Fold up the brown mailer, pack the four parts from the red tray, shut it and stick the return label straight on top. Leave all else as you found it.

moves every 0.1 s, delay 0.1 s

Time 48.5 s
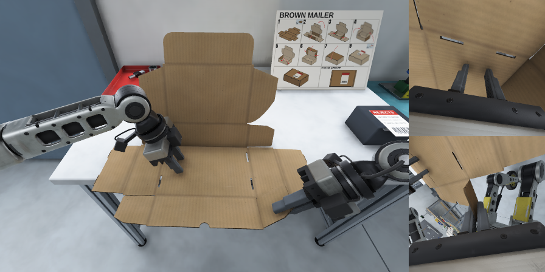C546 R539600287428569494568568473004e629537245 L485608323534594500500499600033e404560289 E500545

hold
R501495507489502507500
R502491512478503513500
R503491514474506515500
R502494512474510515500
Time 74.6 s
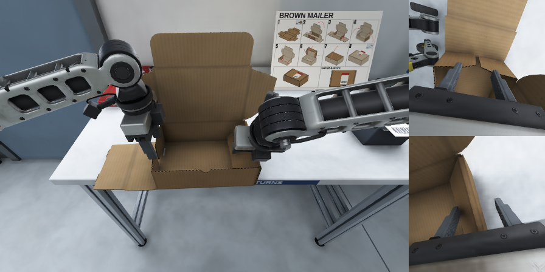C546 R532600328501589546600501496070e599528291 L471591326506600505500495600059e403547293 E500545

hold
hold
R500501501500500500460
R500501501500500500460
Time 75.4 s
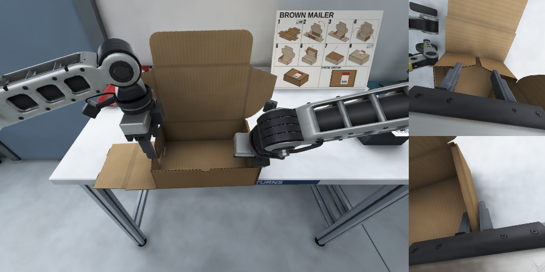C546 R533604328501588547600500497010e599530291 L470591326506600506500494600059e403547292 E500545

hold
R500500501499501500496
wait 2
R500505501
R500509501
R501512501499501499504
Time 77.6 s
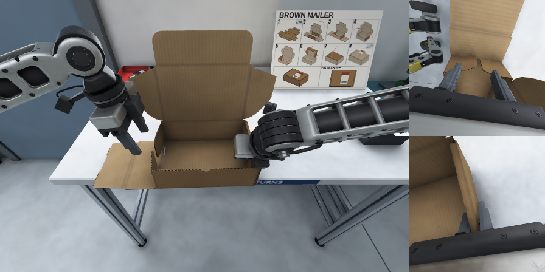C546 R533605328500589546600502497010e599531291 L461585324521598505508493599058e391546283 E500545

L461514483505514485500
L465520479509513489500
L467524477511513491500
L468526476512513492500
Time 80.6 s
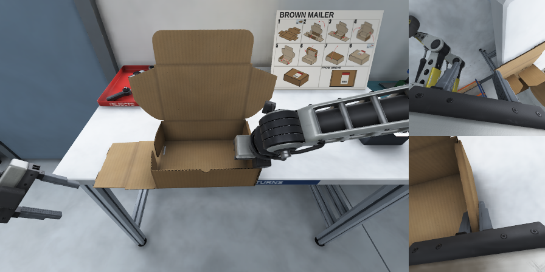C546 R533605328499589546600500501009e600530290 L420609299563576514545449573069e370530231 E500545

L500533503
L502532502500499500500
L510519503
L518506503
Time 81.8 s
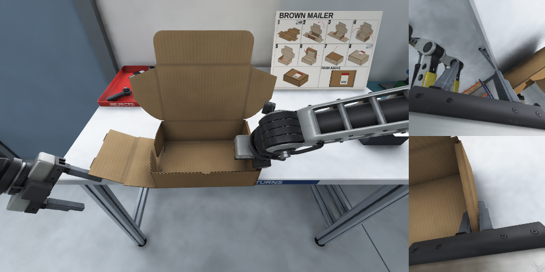C546 R533605328499588547600500501009e600531291 L433607304563576516554443562069e371535236 E500545

L520463526516517514500
L522465527516516517500e503513528
L525468529514516520500e508514543
L528471529511515522500e515516557
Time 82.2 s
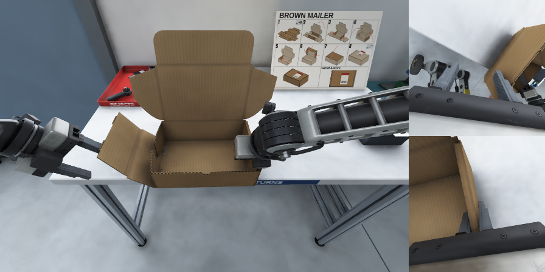C546 R533605328499588547600500501009e600531291 L442591315550584521578446532069e371539243 E500545

L531475528509515524500
L534478527507514525500
L536482525505511523500
L537489520503509519500
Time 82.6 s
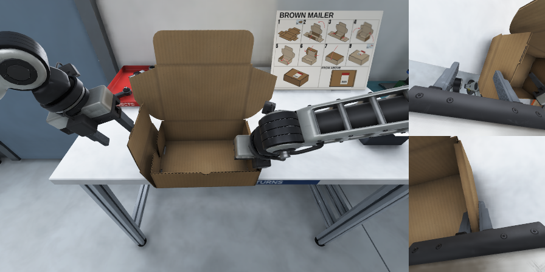C546 R533605328500588547600500501009e600531291 L455580326523594525596475507069e381544270 E500545

L537500515503505516500
L535511511504501513500
L529524507506499509500
L520534506508499505500
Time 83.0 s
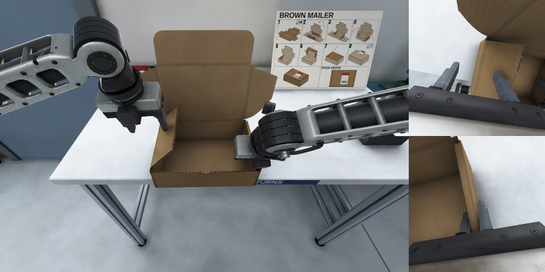C546 R533605328500588547600500501009e599531291 L470581331503595530600497500069e400543291 E500545

L507540504510499503500
L497540503511500501500
L494539501509500500500e490517488
L495535500505500500500e493512491
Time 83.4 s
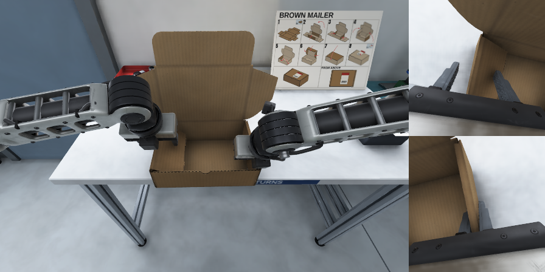C546 R533605328500588547600500501009e599531291 L472596332500590544600500501069e403551292 E500545

L497523500e497508495
L497510501
hold
hold
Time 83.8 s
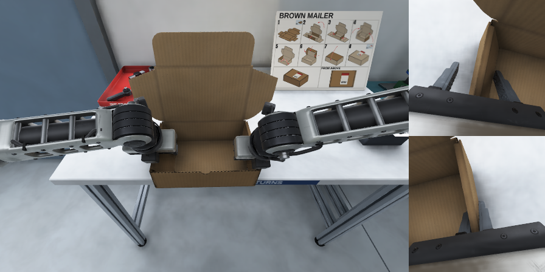C546 R533606328500588547600500501009e599531291 L472604332500588547600500501070e402555290 E500545

hold
hold
hold
hold
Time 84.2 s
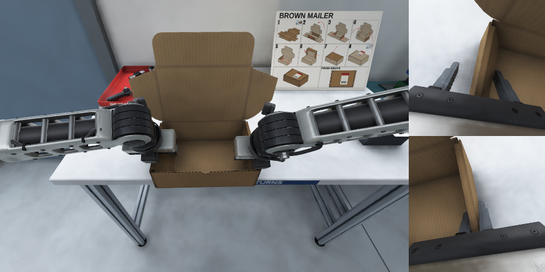C546 R533606328500588547600500501009e599531291 L471604332500588547600500501070e402555289 E500545

L500501501
L500501501500500500460
L500502501500500500460
L500504501500500500460
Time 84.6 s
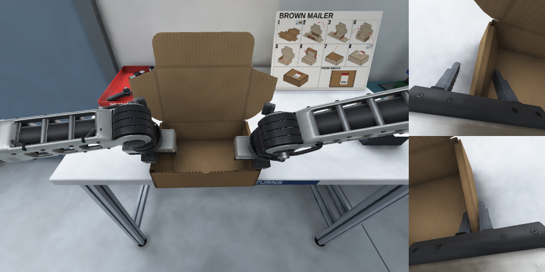C546 R533606328500588547600500501009e599531291 L472604332500588547600499501050e402555289 E500545

L497504501500499501472
L494503502500499502500
hold
hold
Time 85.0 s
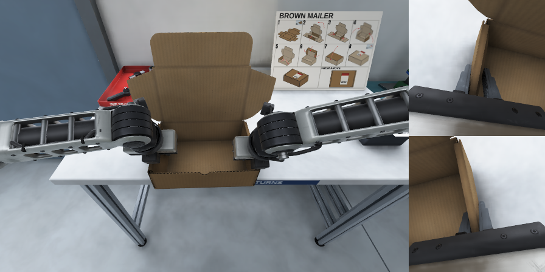C546 R532606328499588547600500501009e599531291 L472604332502588547600498501022e401555289 E500545

hold
hold
hold
hold
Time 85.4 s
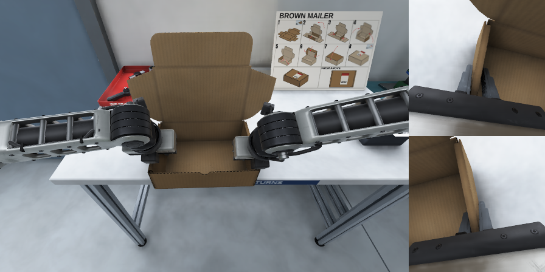C546 R532606328499588547600500501009e599531291 L472604332502588547600497501019e401555289 E500545

hold
hold
L498502502
L498499502
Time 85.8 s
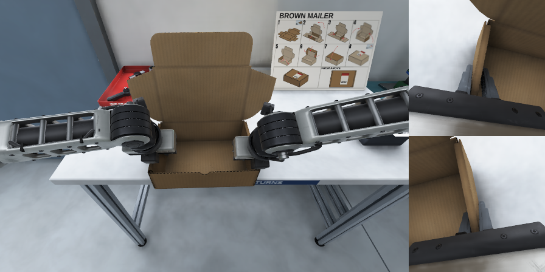C546 R532606328499588547600500501009e599531291 L472604332502588547600498501018e401555289 E500545

hold
hold
hold
R502512500500500499490
R501512500
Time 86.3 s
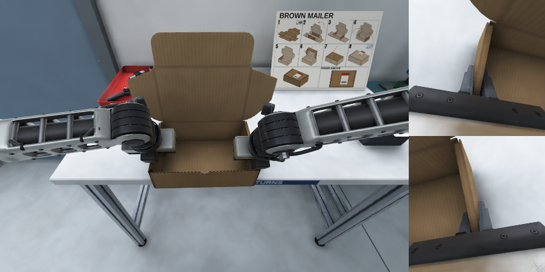C546 R532606328499588547600501501009e599531291 L472603332500588547600499501013e401555289 E500545

hold
hold
R501512500500500500515
hold
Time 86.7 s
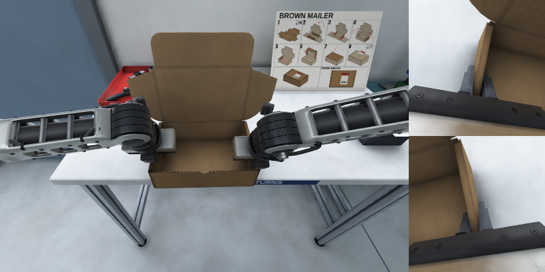C546 R532606328499588547600500501009e599531291 L471603332500588547600499501013e401555289 E500545

R502511500500500500496
R502510501
hold
R501509501 L500501501500500501514
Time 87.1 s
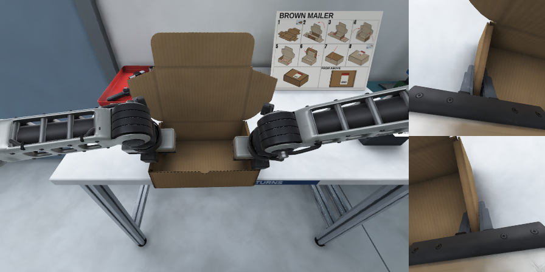C546 R532606328499589545600501501010e599531291 L471603332500588547600499501012e401555289 E500545

R500508501
R500507501 L500502501500500501491
hold
hold
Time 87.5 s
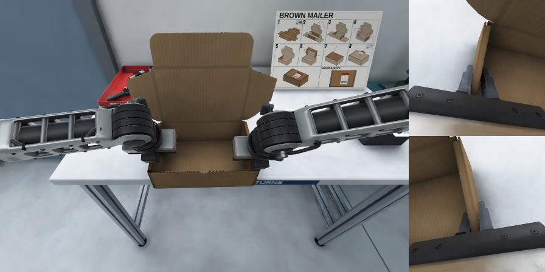C546 R532606328499589545600500501010e599531291 L472603332500588547600500501017e402555289 E500545

hold
hold
L499501501500500500491
hold
L500501500500500501500
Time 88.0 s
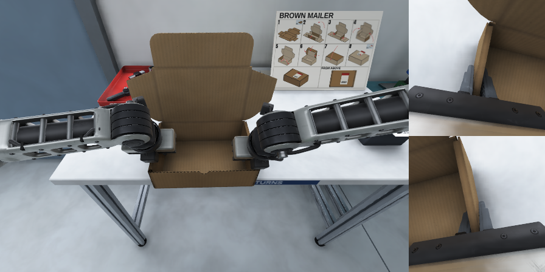C546 R532606328499589545600500501010e599531291 L471603332500588547600499501013e401555289 E500545

hold
hold
R500508501 L499500501
R500509501 L497500501
L497500501500500501490
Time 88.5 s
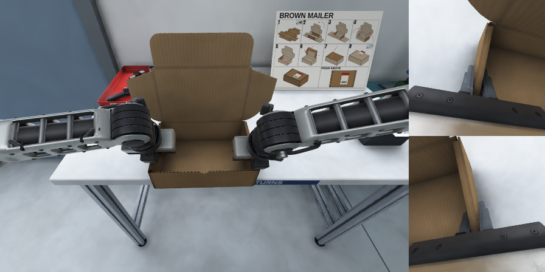C546 R532606328499589545600500501010e599531291 L471603332500588547600499501012e401555289 E500545

L498500501500500501496
R501510501 L499500501
hold
hold
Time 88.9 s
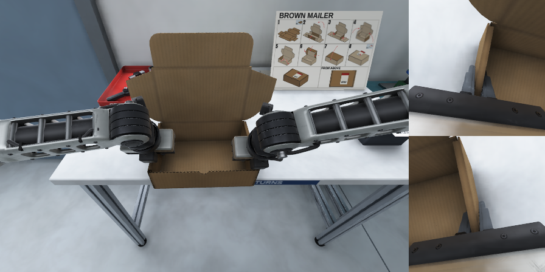C546 R532606328499589545600500501010e599531291 L471603332499588547600500501009e401554289 E500545

hold
L499504501
L499507501
L500510501
L500514501
L500517501
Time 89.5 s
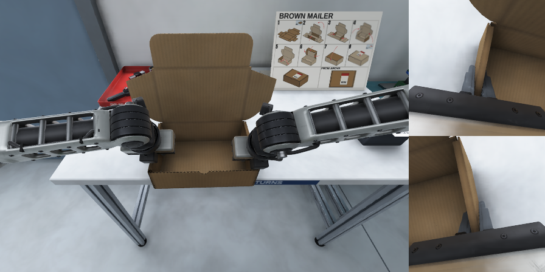C546 R532606328499589545600500501010e599532292 L471604332499588548600500501009e401555289 E500545

L500519501
hold
hold
L500514500
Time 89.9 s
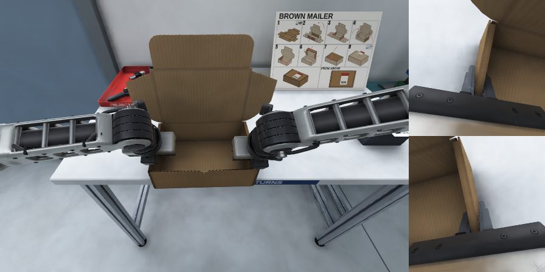C546 R532606328499589545600500501010e599532292 L471605333499588548600500501009e401556289 E500545

hold
hold
hold
L501514501499500500495
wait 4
R501505501502500500496 L501507501499500499504
R502501502 L502501503
R508500510 L508500512
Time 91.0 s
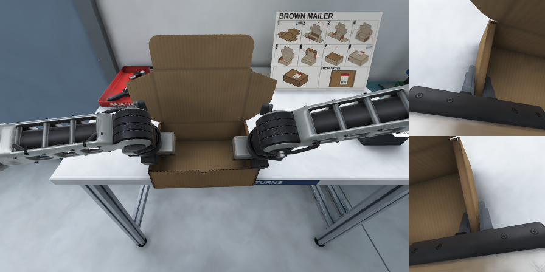C546 R532606328499589545600500501010e599531291 L471605332499588548600500501009e401556289 E500545

R514499520503501500504 L515500522499501500500
R517500525502501500500 L518500527e521496516
R518500525502501500500 L518500527499501500500
R518500524502501500500 L518500526499501500500
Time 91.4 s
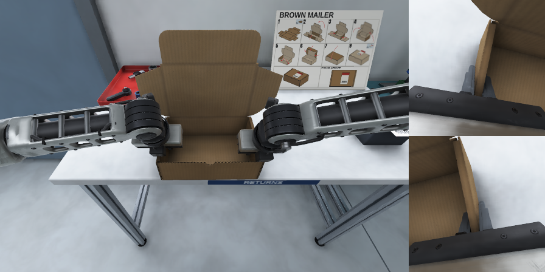C546 R537606334500589545600500500009e601531289 L476605339500588548600500500009e407555292 E500545

R516500523502501500500 L517501524499501500500
R510500515 L510500516
hold
L500500500
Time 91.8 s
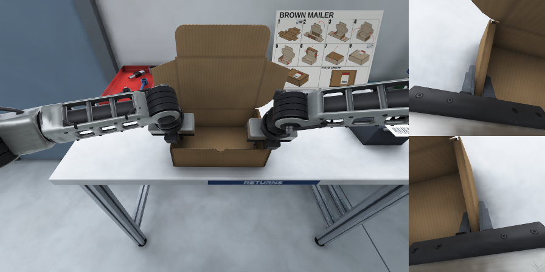C546 R543606342501589545600500498009e603531287 L482605349501588547600500498009e414555297 E500545

R500500500 L500501499
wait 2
L500501499
R500501500
L500501499
L500501499
hold
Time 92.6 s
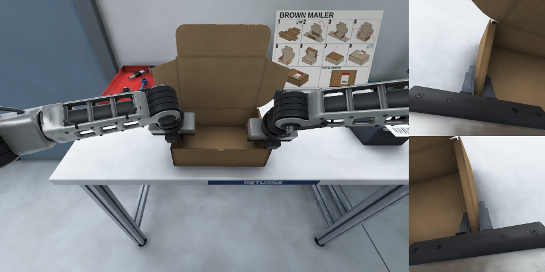C546 R544606342501589546600500498009e603531287 L482605349501588548600500498009e414555297 E500545

hold
B503500500
B513500500
B528500500
B543500500
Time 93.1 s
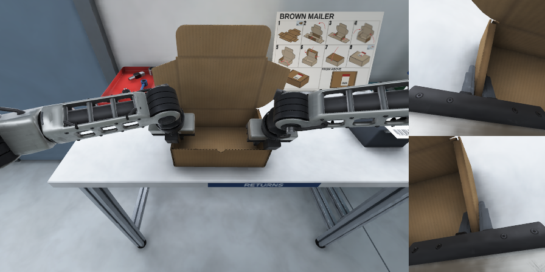C546 R544606342501589546600500498009e603531286 L482605349501588548600500498009e414555296 E500545

B553500500
B559500500
B561500500
B559500500
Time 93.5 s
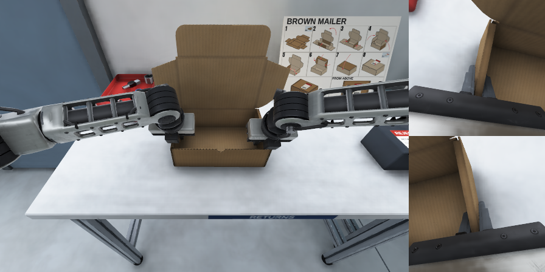C546 R543606342501589545600500498009e603531284 L482605349501588547600500498009e414555293 E500545

B552500500
B541500500
B528500500
B513500500
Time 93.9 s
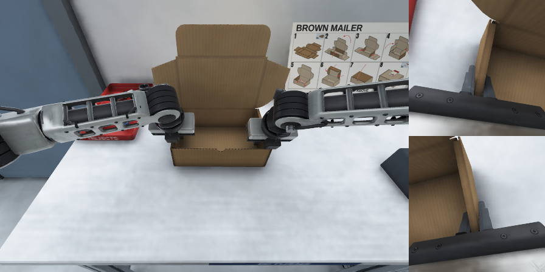C546 R543606342501589545600500498009e603530285 L482605348501588547600500498009e414555295 E500545

hold
R500500500 L500500499
hold
hold
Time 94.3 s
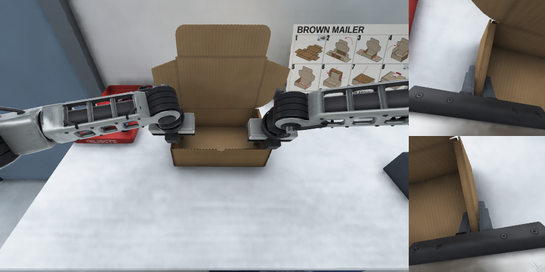C546 R544606342501589546600500498009e603531288 L482605349501588548600500498009e414555297 E500545

hold
R500500500500500500524 L500500500500500500524
hold
hold
hold
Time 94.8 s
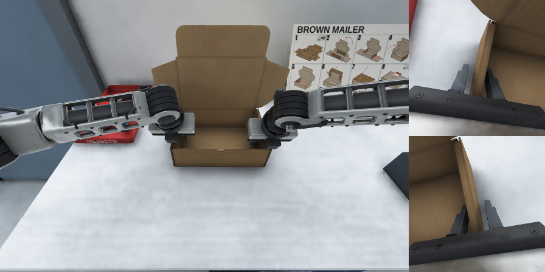C546 R543606342501589545600500498033e603530287 L482605349501588547600500498033e414555297 E500545

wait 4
L500500501
hold
hold
hold
R500504501 L500503500
R500507501 L500507500
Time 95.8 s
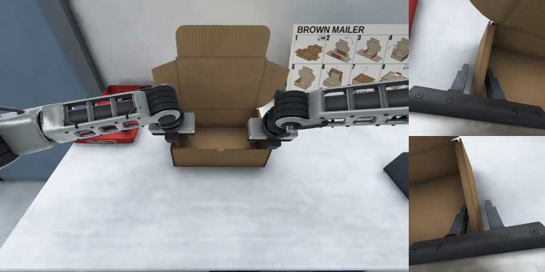C546 R543606342500589545600500498033e604530287 L482605349501588547600500498033e414555297 E500545

R501509501 L500510500
R501511500 L500512500
hold
hold
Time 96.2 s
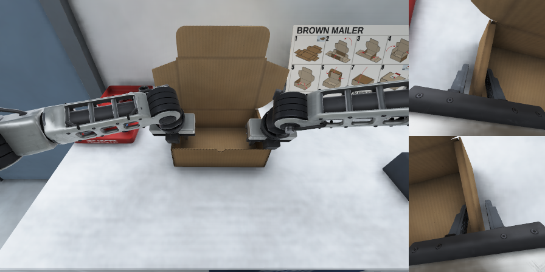C546 R543606343500589545600501498033e603531288 L483606349502588547600499498033e415556297 E500545

hold
R502488499498500499505 L498494496499500501495
R503467497496501499500 L497477491496500501500
R502449497496501500500 L498461490496500500500
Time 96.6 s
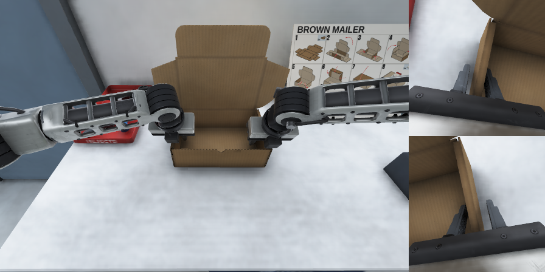C546 R544603341500591542600500498038e603530287 L482604347501590544600500498028e415555296 E500545

R503447494495500501500 L498458488495500500500
R510451495493499505500 L495459489494501501500e496477503
R520456495491498510500 L491462491493504501500e493476501
R530464495491497517500 L480471495492510502500
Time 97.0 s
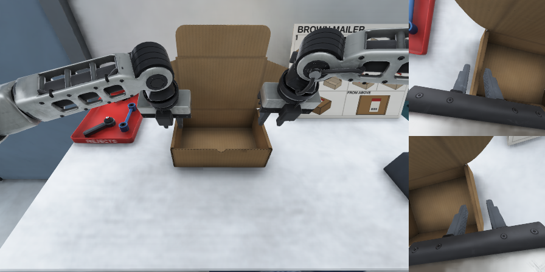C546 R547582339496594533600505498038e607521282 L480586343501593537600500496028e413547298 E500545

R536471496491497521500 L468483499490516504500
R537475499489500522500 L460492502490520504500
R532475502488504521500 L458497504491521504500
R520479508487513515500 L457500504491522504500
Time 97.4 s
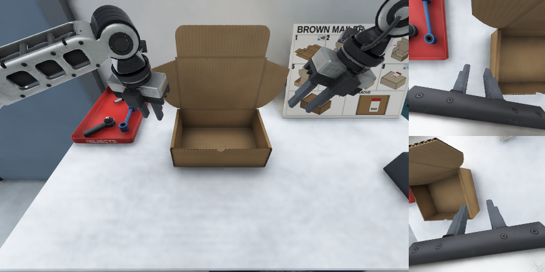C546 R561569338467592520594534497038e619523268 L467579342504597523596503472028e405541295 E500545

R508484513485520509500e492493511 L458500504490522504500
R499486516484524505500e487487516 L457499505490522504500
R497487517484525504500 L458500505491523504500
R497488517484526503500 L460503503493523504500
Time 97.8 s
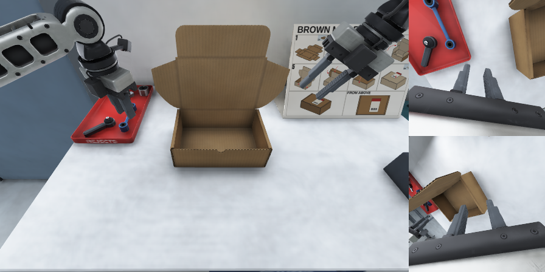C546 R565561343458590512582543462038e617521270 L449579345503600508582502443028e398540290 E500545

R497488517484525503500 L462505503495524503500
R497488516485525504500 L465508502497524502500
R497488516485525504500 L468511502498524502500
R497488516485525503500 L471513502499525502500
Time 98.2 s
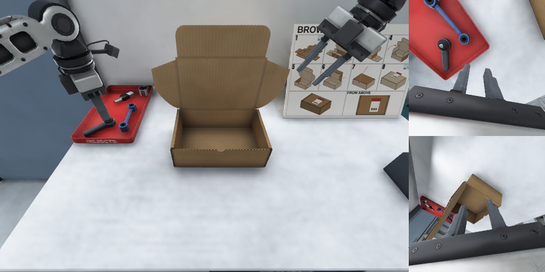C546 R564556350456590507558534426038e611518278 L433582346501600501557500418028e394539286 E500545

R497488517484525503500 L472514502500525501500
R497488517484525504500 L472514501500525500500
R497488517485525504500 L472514501500524500500e491500490
R497488516485525503500 L472514501500524500500
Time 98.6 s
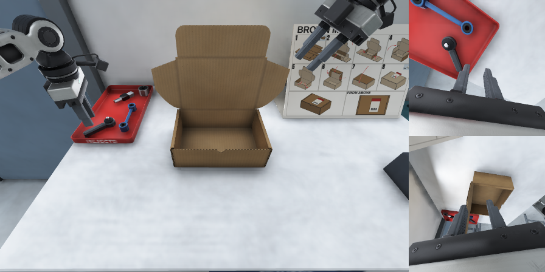C546 R562551357453588502525516404038e602515285 L421587347500600500524500403028e391541283 E500545

R498488515486524503500 L474513501500523500500
R498493510491515502500 L484509501500515500500
L494503501
L500499500
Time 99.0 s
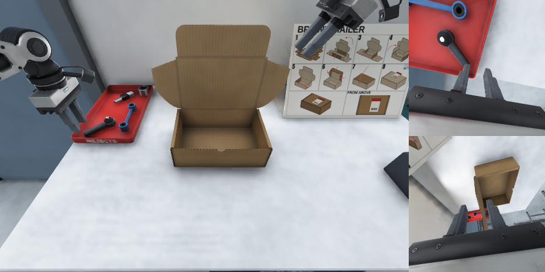C546 R562547362450587501498500400038e593514291 L412592347500600499498499400028e388541280 E500545

hold
L500503500
L501519499
L501535498
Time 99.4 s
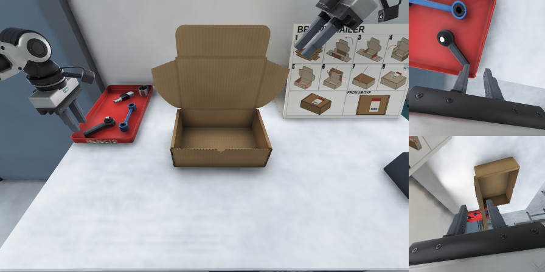C546 R562547363450587501498500400038e593514291 L412593347500600500498500400028e388541280 E500545

L501537498500501500500
L500528500
L500515500
hold
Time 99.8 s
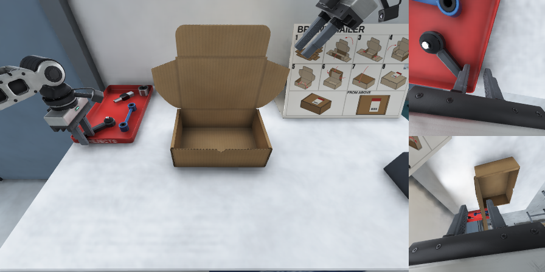C546 R562547363450587501498500400038e593514291 L412606347500600500497500400028e388546279 E500545

hold
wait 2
L500500500500500500472
hold
hold
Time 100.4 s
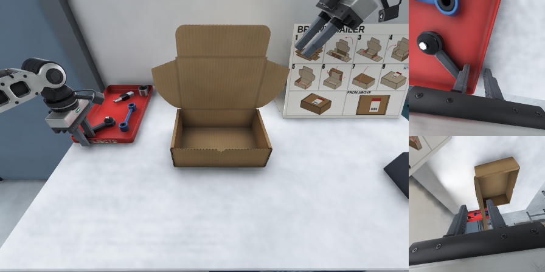C546 R562547363450587501498500400038e593514291 L412607347500600500497500400027e388547279 E500545

hold
hold
hold
L506500491500498500500
L511500482500496499500
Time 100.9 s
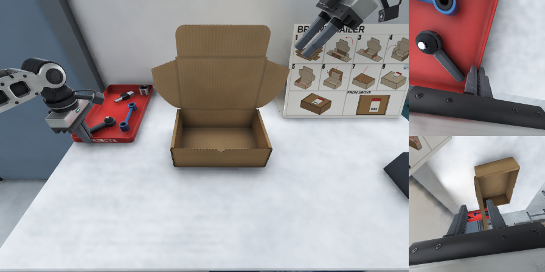C546 R562547363450587501498500400038e593514291 L412607347500600500497500400003e388547279 E500545

L513500477500495499500
L513500477500496499500
L514500473500496498500
L515500469500496497500e488495482
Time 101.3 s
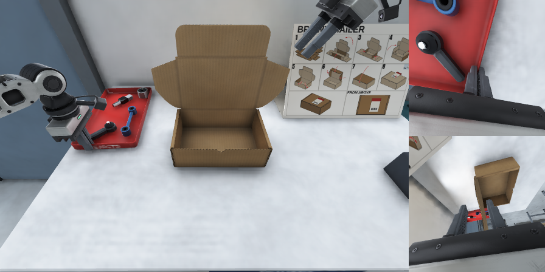C546 R562547363450587501498500400038e593514291 L417607338500600500504500400003e385547274 E500545

L515500465500496496500
L513500462500497496500
L508500460500500495500
L502500459500503493500
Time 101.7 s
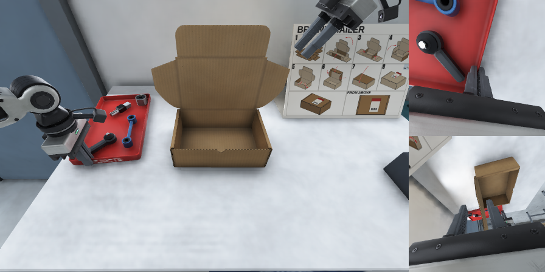C546 R562547363450587501498500400038e593514291 L423607324503600501510501400003e379545265 E500545

L495500460500506492500
L490500461500507492500
L491500461500504494500
L493500461
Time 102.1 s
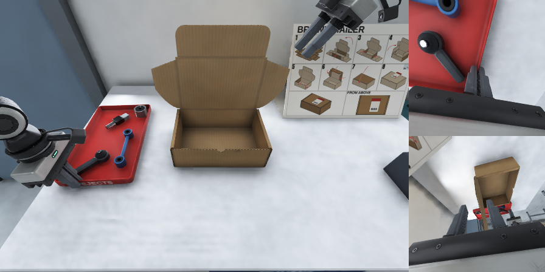C546 R562547363450587501498500400038e593514291 L421607307511599500502500400003e373541249 E500545

L491500466500502499500
L489499474499503499500
L492499486499502499500
hold
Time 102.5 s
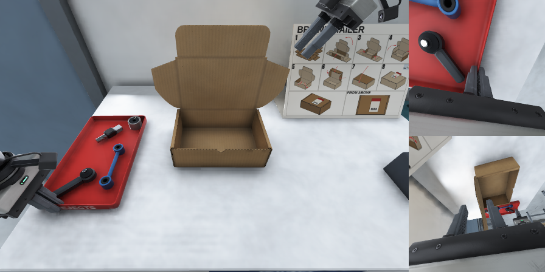C546 R562547363450587501498500400038e593514291 L417607293514599500499500400003e370534235 E500545

hold
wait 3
L499499501
hold
hold
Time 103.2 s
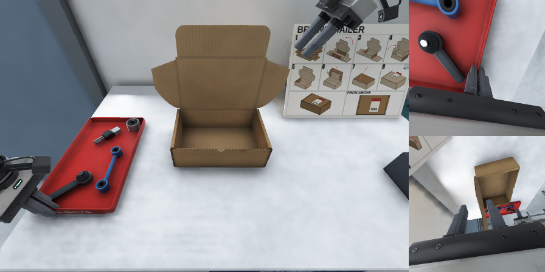C546 R562547363450587501498500400038e593514291 L416607292514599499498500400003e370534233 E500545

hold
L500499500500500499526
hold
L500499500500500500500
